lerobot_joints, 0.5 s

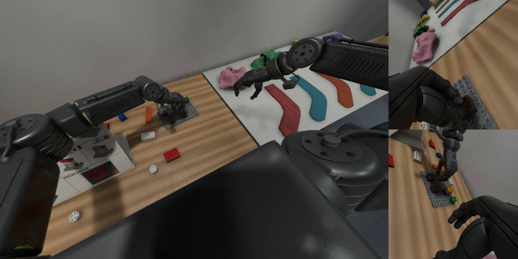R joints 62 110 -68 127 112 -47 -29, 357 -375 192, 0 0 -100, 77 64 0, 44, tips 13 11 104, 20 68 105, 5 68 105, -8 34 55, -18 33 50. L joints 79 8 -96 79 89 -45 -15, 490 -139 75, 0 0 -100, -13 99 0, 3, tips 12 -31 105, 20 -47 106, 5 -47 105, -8 -34 56, -18 -32 50. Torso joints 666. Base. Camera 113 -33 560, 45 -22 -86, -45 -90 0
{"right_j1.pos": 62.2, "right_j2.pos": 109.7, "right_j3.pos": -67.9, "right_j4.pos": 126.9, "right_j5.pos": 111.8, "right_j6.pos": -47.4, "right_j7.pos": -28.8, "right_grip.pos": 55, "right_thumb_x.pos": 13.0, "right_thumb_y.pos": 11.0, "right_thumb_z.pos": 104.1, "right_index_x.pos": 19.8, "right_index_y.pos": 67.8, "right_index_z.pos": 105.5, "right_middle_x.pos": 5.4, "right_middle_y.pos": 67.7, "right_middle_z.pos": 105.4, "right_ring_x.pos": -8.0, "right_ring_y.pos": 34.0, "right_ring_z.pos": 55.2, "right_little_x.pos": -17.5, "right_little_y.pos": 32.7, "right_little_z.pos": 50.1, "left_j1.pos": 78.9, "left_j2.pos": 8.0, "left_j3.pos": -95.8, "left_j4.pos": 78.7, "left_j5.pos": 89.4, "left_j6.pos": -44.5, "left_j7.pos": -15.0, "left_grip.pos": 4, "left_thumb_x.pos": 12.3, "left_thumb_y.pos": -31.0, "left_thumb_z.pos": 104.6, "left_index_x.pos": 19.7, "left_index_y.pos": -47.3, "left_index_z.pos": 105.9, "left_middle_x.pos": 5.0, "left_middle_y.pos": -46.8, "left_middle_z.pos": 105.3, "left_ring_x.pos": -8.4, "left_ring_y.pos": -33.6, "left_ring_z.pos": 55.9, "left_little_x.pos": -18.2, "left_little_y.pos": -32.3, "left_little_z.pos": 50.4, "t1.pos": 666.1, "forward.pos": 0.0, "left.pos": 0.0, "turn_left.pos": 0.0}

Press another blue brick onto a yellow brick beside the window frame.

{"right_j1.pos": 62.2, "right_j2.pos": 109.7, "right_j3.pos": -67.9, "right_j4.pos": 126.9, "right_j5.pos": 111.8, "right_j6.pos": -47.3, "right_j7.pos": -28.9, "right_grip.pos": 54, "right_thumb_x.pos": 13.0, "right_thumb_y.pos": 11.2, "right_thumb_z.pos": 104.1, "right_index_x.pos": 19.4, "right_index_y.pos": 67.1, "right_index_z.pos": 105.3, "right_middle_x.pos": 5.4, "right_middle_y.pos": 68.4, "right_middle_z.pos": 105.4, "right_ring_x.pos": -8.0, "right_ring_y.pos": 34.0, "right_ring_z.pos": 55.3, "right_little_x.pos": -18.2, "right_little_y.pos": 32.8, "right_little_z.pos": 49.4, "left_j1.pos": 87.4, "left_j2.pos": 33.3, "left_j3.pos": -97.7, "left_j4.pos": 112.1, "left_j5.pos": 77.2, "left_j6.pos": -46.1, "left_j7.pos": 11.7, "left_grip.pos": 4, "left_thumb_x.pos": 12.5, "left_thumb_y.pos": -31.7, "left_thumb_z.pos": 105.0, "left_index_x.pos": 19.7, "left_index_y.pos": -47.2, "left_index_z.pos": 105.9, "left_middle_x.pos": 4.9, "left_middle_y.pos": -46.9, "left_middle_z.pos": 105.3, "left_ring_x.pos": -8.2, "left_ring_y.pos": -33.7, "left_ring_z.pos": 56.3, "left_little_x.pos": -18.1, "left_little_y.pos": -32.3, "left_little_z.pos": 50.5, "t1.pos": 666.1, "forward.pos": 0.1, "left.pos": 0.2, "turn_left.pos": 0.0}
